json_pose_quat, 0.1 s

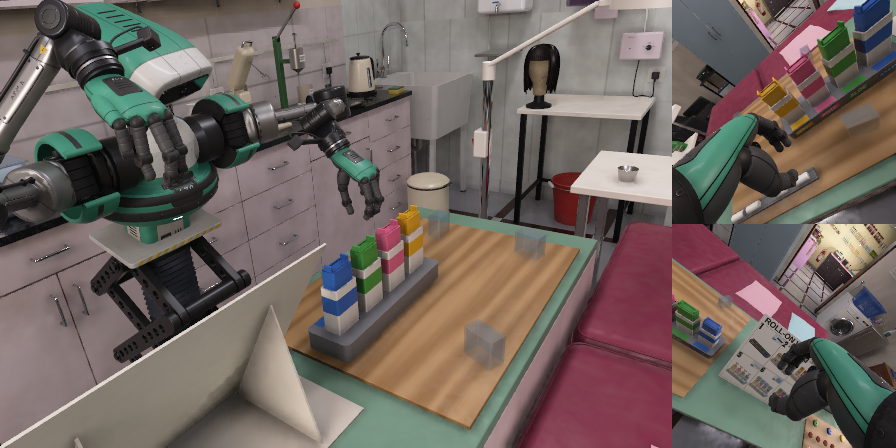R 522 -281 359, 1 0 -100, 100 -1 1, 38, tips 15 20 125, 24 73 125, 6 73 126, -10 41 66, -21 39 59. L 524 170 131, 2 0 -100, -100 2 -2, 34, tips 15 -22 124, 23 -71 125, 6 -71 125, -10 -40 66, -22 -39 59. Base. Camera 1114 -637 546, -58 71 -40, 79 60 -9
{"right": {"position": [0.522, -0.281, 0.359], "rotation": [0.004, 0.710, 0.704, 0.004], "gripper": 0.038, "thumb": [0.015, 0.020, 0.125], "index": [0.024, 0.073, 0.125], "middle": [0.006, 0.073, 0.126], "ring": [-0.010, 0.041, 0.066], "little": [-0.021, 0.039, 0.059]}, "left": {"position": [0.524, 0.170, 0.131], "rotation": [0.005, -0.701, 0.714, -0.008], "gripper": 0.034, "thumb": [0.015, -0.022, 0.124], "index": [0.023, -0.071, 0.125], "middle": [0.006, -0.071, 0.125], "ring": [-0.010, -0.040, 0.066], "little": [-0.022, -0.039, 0.059]}, "base": [0.000, 0.000, 0.000]}

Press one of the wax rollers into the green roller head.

{"right": {"thumb": [0.015, 0.021, 0.125], "little": [-0.021, 0.039, 0.060]}, "left": {"position": [0.522, 0.219, 0.101], "rotation": [0.005, -0.699, 0.715, -0.005], "index": [0.023, -0.071, 0.126]}}
